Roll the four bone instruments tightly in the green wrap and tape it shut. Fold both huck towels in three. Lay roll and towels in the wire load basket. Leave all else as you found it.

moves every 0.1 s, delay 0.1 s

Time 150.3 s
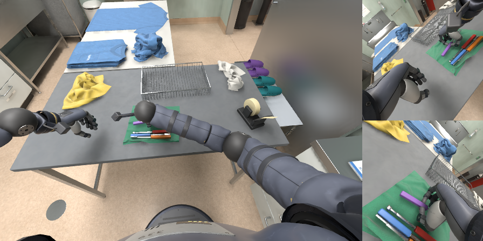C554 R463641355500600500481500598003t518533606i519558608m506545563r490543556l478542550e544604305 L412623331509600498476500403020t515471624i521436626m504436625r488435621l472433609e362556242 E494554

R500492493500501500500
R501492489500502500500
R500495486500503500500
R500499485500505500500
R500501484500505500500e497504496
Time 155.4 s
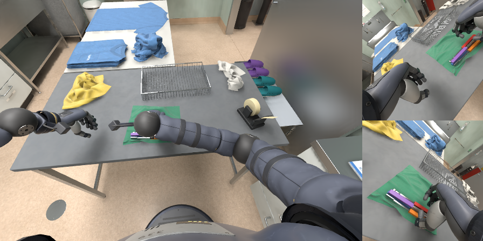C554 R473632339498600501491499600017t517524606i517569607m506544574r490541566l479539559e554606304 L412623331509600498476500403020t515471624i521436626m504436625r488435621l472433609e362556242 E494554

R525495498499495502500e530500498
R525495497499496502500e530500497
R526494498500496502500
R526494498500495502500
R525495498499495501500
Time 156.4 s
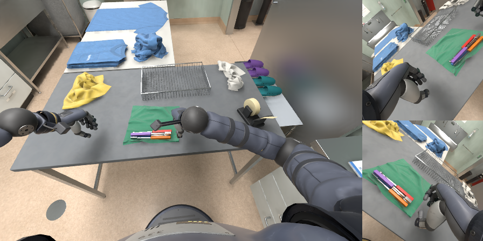C554 R496627337492600499476499597017t517524606i517569607m506544574r490541566l479539559e582604300 L412623331509600498476500403020t515471624i521436626m504436625r488435621l472433609e362556242 E494554

R502500500
hold
hold
hold
Rt500498504i499504506m500500504r500499501
Rt501489513i499515515m499503520r500497512l501499504
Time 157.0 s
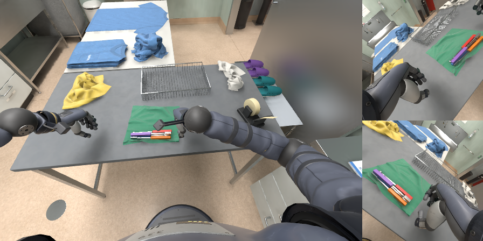C554 R497627337492600499476499597018t517524607i517570609m506544575r490540566l479539559e584604299 L412623331509600498476500403020t515471624i521436626m504436625r488435621l472433609e362556242 E494554

Rt502477517i501528516m498525542r498508537l501501527
Rt501469512i503530509m498548544r496545553l497525547
Rt500474504i505519502m499557529r496562542l492560539
Rt497486500m500534511r498552518l492562516
Rt497494499i502502500m500519500r501527501l497536499
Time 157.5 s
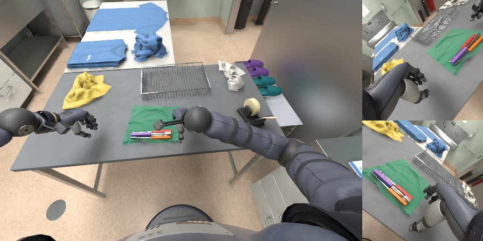C554 R497627337492600499476499597096t518489623i520605624m504599626r486594624l473589608e584604299 L412623331509600498476500403020t515471624i521436626m504436625r488435621l472433609e362556242 E494554

Rm500508499r501513498l500513495
Rl500505497
Rl500505497
R498500500t499512501i500493501m500491500r500492500l500494503
R495500501500501499500t499517501i500488501m500488500r500488500l500489505
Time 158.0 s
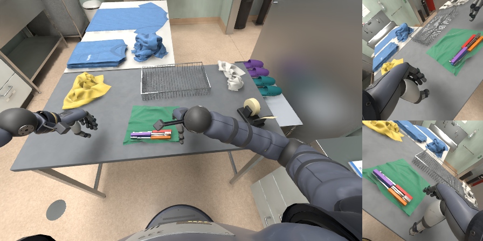C554 R497627337492600499476499597096t515490624i521604625m504604625r487605622l473600605e583604300 L412623331509600498476500403020t515471624i521436626m504436625r488435621l472433609e362556242 E494554

R490500501500503499500t500515501i500487501m500488500r500489500
R486501502500504499500t500512500i500489500m500488500r500489500l500489502
R484501502500504498500i500489500m500488500r500489500l500495500e479500508
R483501502500504498500t500507500i500489500m500488500r500489500l500497500e478499509
R483500502500505498500t500505500i500496500m500495500r500496500l500498500
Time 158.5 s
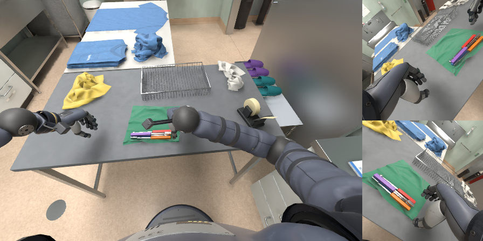C554 R490627338494600499482500598059t515510624i521584626m504584625r487585622l473585609e573605303 L412623331509600498476500403020t515471624i521436626m504436625r488435621l472433609e362556242 E494554

R484500502500505498500t500504500i500496500m500496500r500495500l500497500
R484501503500505499500t500502500i500499500m500499500
R484501503500505499500t500506500i500496500m500498500
R483501502501504498500t500501500i500499500
R483501502501504498500t500505500i500497500m500498500
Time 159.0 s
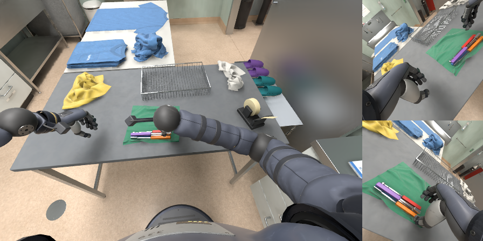C554 R481628339498600499491500600049t515516624i521579626m504580625r487580622l473582609e561605305 L412623331509600498476500403020t515471624i521436626m504436625r488435621l472433609e362556242 E494554

R484501502500505498500t500499500i500500499m500499500
R484502501500505498500i500500499
R484504501i500501500
R486506500500501500500
R488508499t500499500
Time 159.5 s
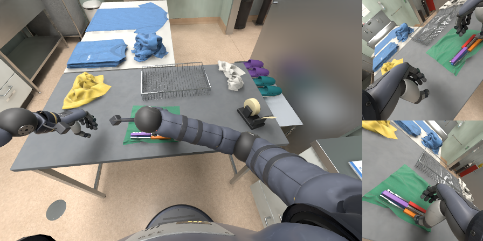C554 R473629340500600500497500600049t515515624i521579625m504579625r487580622l473582609e552605305 L412623331509600498476500403020t515471624i521436626m504436625r488435621l472433609e362556242 E494554

R491511499
R494513499
R497513499
R499512500e501501499
R500509500
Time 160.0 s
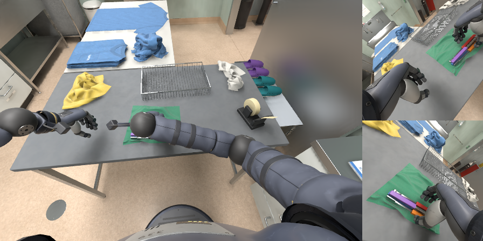C554 R469636339500600499498501600050t515515624i521579625m504579625r487580622l473582609e548606304 L412623331509600498476500403020t515471624i521436626m504436625r488435621l472433609e362556242 E494554

R500506500
hold
hold
hold
R501502500
R501505500
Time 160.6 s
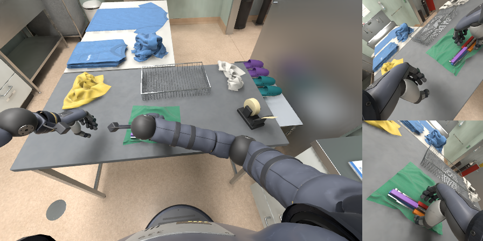C554 R469638339500600500498500600050t515515624i521579625m504579625r487580622l473582609e549607303 L412623331509600498476500403020t515471624i521436626m504436625r488435621l472433609e362556242 E494554

R500507500
R500506500
R500506500
R500506500
hold
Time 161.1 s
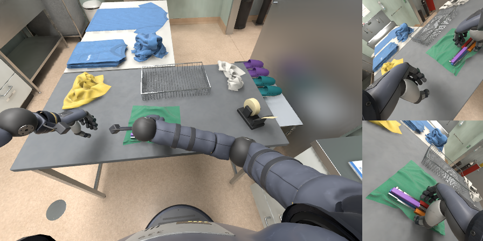C554 R469641339500600500498500600050t515515624i521579625m504579625r487580622l473582609e549608302 L412623331509600498476500403020t515471624i521436626m504436625r488435621l472433609e362556242 E494554

hold
hold
hold
R500500501
R500500502
R500500503
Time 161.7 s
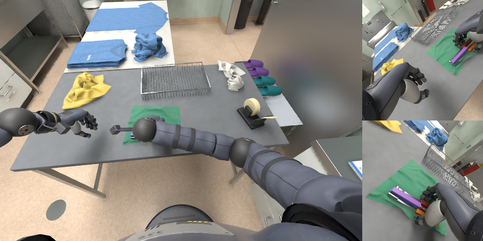C554 R469642340500600500498500600050t515515624i521579625m504579625r487580622l473582609e549608302 L412623331509600498476500403020t515471624i521436626m504436625r488435621l472433609e362556242 E494554

R500500504
R500499505
R500499505
R500500505
R500500505
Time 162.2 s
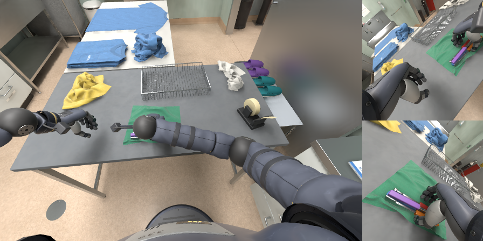C554 R469642342500600499498501600050t515514624i521579625m504579625r487580622l473582609e549607303 L412623331509600498476500403020t515471624i521436626m504436625r488435621l472433609e362556242 E494554

R501500504
R501500503
R500500503
R500500503
Rt501501500
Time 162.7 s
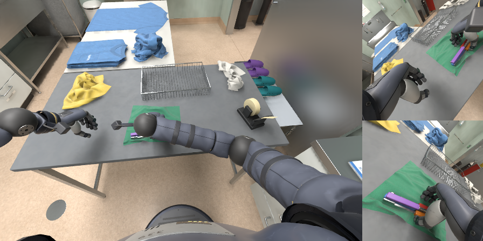C554 R469642344500600499498501600051t515514624i521579625m504579625r487580622l473582609e548606303 L412623331509600498476500403020t515471624i521436626m504436625r488435621l472433609e362556242 E494554

hold
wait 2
R499499499t500502500
R497499498
R495498497
R494498496
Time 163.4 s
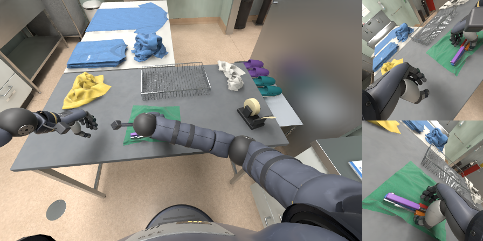C554 R468641344500600500498500600050t515514624i521579625m504579625r487580622l473582609e548606303 L412623331509600498476500403020t515471624i521436626m504436625r488435621l472433609e362556242 E494554

R493499497t500499500
R492500498t500499500
R492500499
R492500499
R493500499e494494504
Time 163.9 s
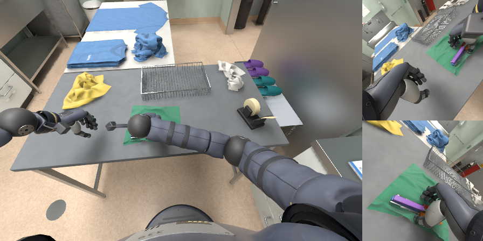C554 R464641342500600500498500600050t515514624i521579625m504579625r487580622l473582609e543606303 L412623331509600498476500403020t515471624i521436626m504436625r488435621l472433609e362556242 E494554

R493500499e495492507
R493499499e494492506
R493500499e494493505
R493500499e494493505
R494501500e495494505
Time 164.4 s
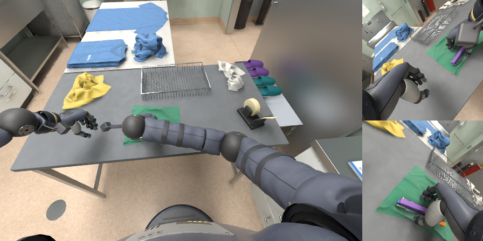C554 R461641342500600499498501600050t515514624i521579625m504579625r487580622l473582609e541603305 L412624331509600498476500403020t515471624i521436626m504436625r488435621l472433609e362556242 E494554

R496502503e497493506
R498502506e498493506
R499501507e499493506
R500501507e500492507
R500500508e500491507
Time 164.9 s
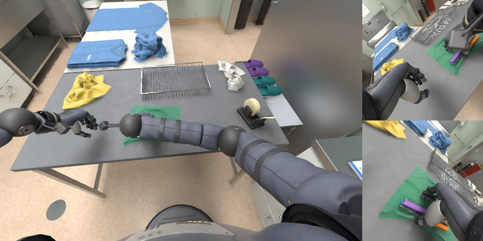C554 R458642344500600500498500600051t515514624i521579625m504579625r487580622l473582609e540598309 L412623331509600498476500403020t515471624i521436626m504436625r488435621l472433609e362556242 E494554

R500500508t500501500e500491507
R500500507e500492506
R500500506e500493506
R501499505e500492506
R501500504e500493505
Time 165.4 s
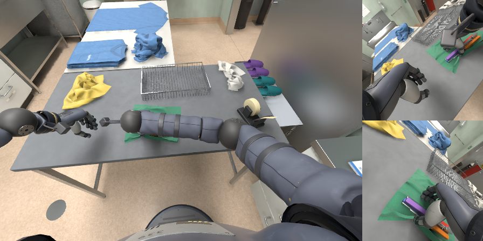C554 R458642348500600499498501600051t515514624i521579625m504579625r487580622l473582609e540594312 L412623331509600498476500403020t515471624i521436626m504436625r488435621l472433609e362556242 E494554

Rt500502500
hold
hold
R500495497e501496503 L503501500
R501490494e502491506 L506501501
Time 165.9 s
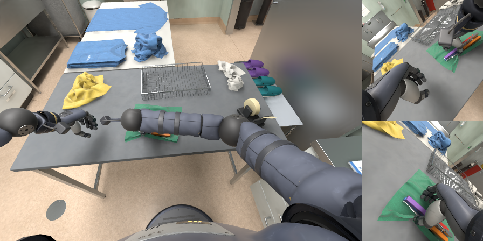C554 R458642348500600499498501600050t515515624i521579625m504579625r487580622l473582609e540592314 L412623331509600498476500403020t515471624i521436626m504436625r488435621l472433609e362556242 E494554

R501482494t499500500e502485510 L510502501
R502477496t500499500e502481512 L512502500
R508480495e508486510 L513502500
R515487493500499500500 L513502501e501501508
R521493492500498501500 L513502501
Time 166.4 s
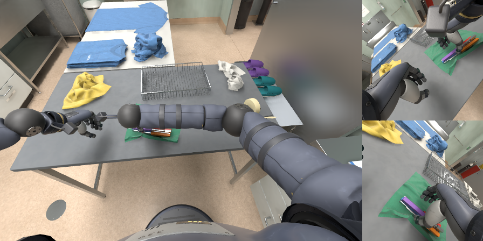C554 R461632345500600500498500600050t515515624i521579625m504579625r487580622l473582609e544585318 L418625332509600498476500403020t515471624i521436626m504436625r488435621l472433609e363558246 E494554

R525496492500498501500 L514502501
R527499491499498501500 L514503500
R526499491499497501500 L512502501
R526498491500497501500 L512503501
R526498491500498501500 L513503500
